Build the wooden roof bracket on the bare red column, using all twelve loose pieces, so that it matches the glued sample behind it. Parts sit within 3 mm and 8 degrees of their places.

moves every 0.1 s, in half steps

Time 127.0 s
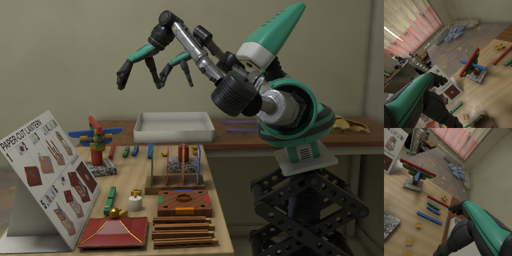C513 R482549680500600500400500506096t515488623i521606624m504606625r487607622l472604602e539533750 L456538588499600501600501494096t515512623i521394624m504394625r487393622l472396602e525537531

hold
R500494500
R500486500
R502480500
R502480500 L502498500
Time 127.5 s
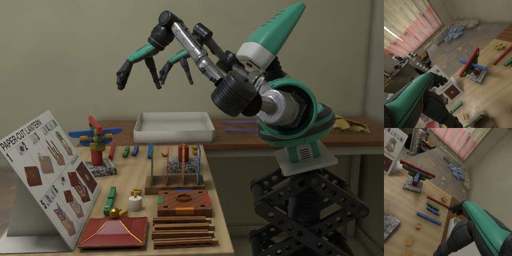C513 R482546680500600500400500506096t515488623i521606624m504606625r487607622l472604602e539532750 L456538588500600501600501494096t515512623i521394624m504394625r487393622l472396602e525537531

R500486500
hold
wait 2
R502500498
R502502496496500498500
R505504493491500495500
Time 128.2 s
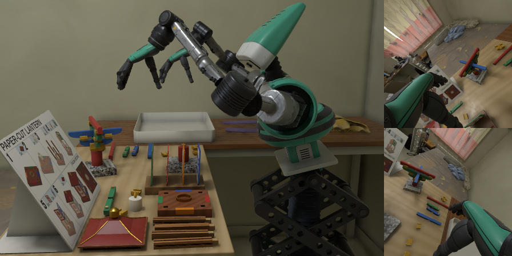C513 R482545679501600499400501506096t515488623i521606624m504606625r487607622l472604602e539532749 L456538588499600501600501494096t515512623i521394624m504394625r487393622l472396602e525537531

R508506487485502494500e505502505
R510510481479502489500e507504507
R513510475473502487500e507502505
R516510470468504482500e505508507
R520506464460506479500e511510511
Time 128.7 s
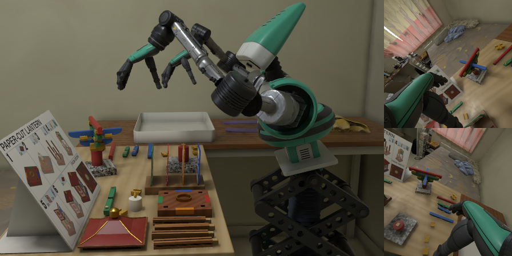C513 R485547673512597479401513506096t515488623i521606624m504606625r487607622l472604602e540533751 L456538588499600501600501494096t515512623i521394624m504394625r487393622l472396602e525537531

R523504460455508474500e511512511
R525498457449512470500e512514514
R528488455444514463500e516514516
R528476453439518458500e518514516
R525462457433522452500e518518516
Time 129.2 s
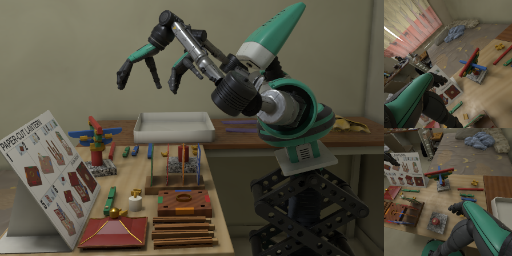C513 R493544659532569435411545504096t515488623i521606624m504606625r487607622l472604602e544536754 L456538588499600501600501494096t515512623i521394624m504394625r487393622l472396602e525537531

R519448462430526445500e518520516
R512434471427528439500e520520517
R500422482424530432500e522520517
R486412496423532424500e524520517
R472408515419534418500e526518515
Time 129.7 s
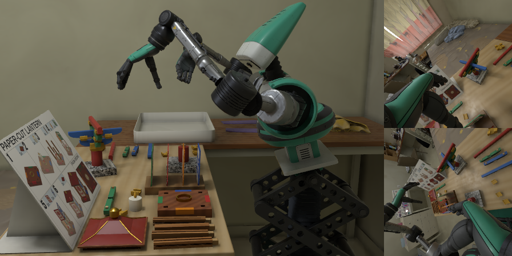C513 R495523651529493404449583479096t515488623i521606624m504606625r487607622l472604602e549541758 L456537588499600501600501494096t515512623i521394624m504394625r487393622l472396602e525537531

R453408537418534411500e528524518
R436412559417532405500e528524516
R422424581413532401500e531522514
R409444600410530396500e533522512
R403468619408526394500e533522514
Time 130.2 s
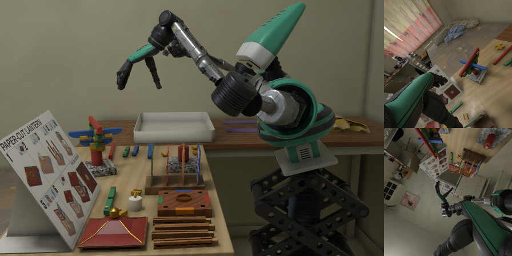C513 R474500669463431438507564424096t515488623i521606624m504606625r487607622l472604602e556546762 L456538588499600501600501494096t515512623i521394624m504394625r487393622l472396602e525537531

R401496633406524394500e535522514
R405522636404522394500e533520512
R418534609404518396500e519512508
R439528555413512403500
R462520499426508412500
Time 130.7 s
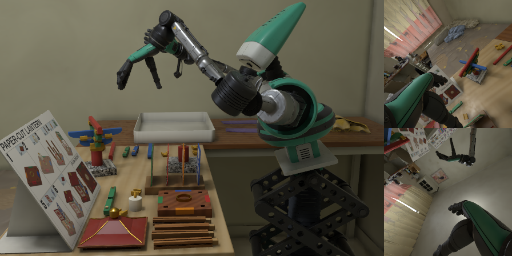C513 R449506699403475496511472405096t515488623i521606624m504606625r487607622l472604602e562549764 L456538588500600501600501494096t515512623i521394624m504394625r487393622l472396602e525537531

R482520466435506418500e469482490
R495522457447506425500
R502508466467512440500
R508474481489518458500
R515456490506520470500e466460478
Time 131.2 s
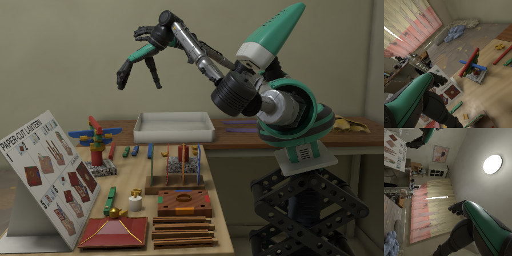C513 R447510692406535505474442423096t515488623i521606624m504606625r487607622l472604602e553542760 L456538588500600501600501494096t515512623i521394624m504394625r487393622l472396602e525537531

R522458499511520473500e468466478
R524486517504520464500
R522526547490522450500
R525562574475526439500
R533580581470528436500
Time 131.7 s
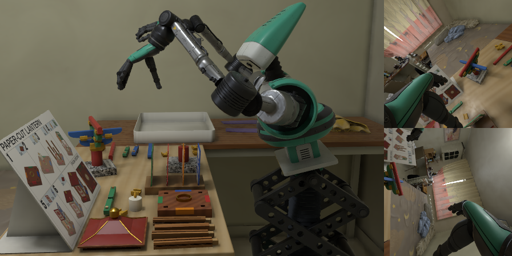C513 R453513700430568519440457432096t515488623i521606624m504606625r487607622l472604602e550537758 L456538588500600501600501494096t515512623i521394624m504394625r487393622l472396602e525537531

R542580572469526438500e521506511
R547568560473524442500e523500509
R551554548476520447500
R552546539480516453500
R546536532483514460500
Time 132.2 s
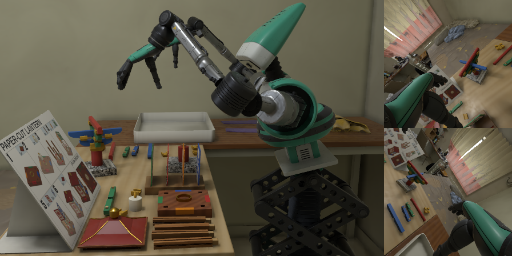C513 R467531715476597509412482455096t515488623i521606624m504606625r487607622l472604602e556539760 L456538588499600501600501494096t515512623i521394624m504394625r487393622l472396602e525538531

R541528525486512466500
R536520518489510473500
R529514514492506479500
R519508508494504485500
R509504505
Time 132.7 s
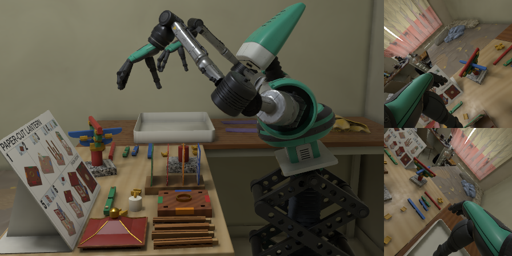C513 R476536720498600501407498463096t515488623i521606624m504606625r487607622l472604602e557540761 L456538588499600501600501494096t515512623i521394624m504394625r487393622l472396602e525537531

hold
R502500500
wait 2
B501501500
B506504500
B514510500
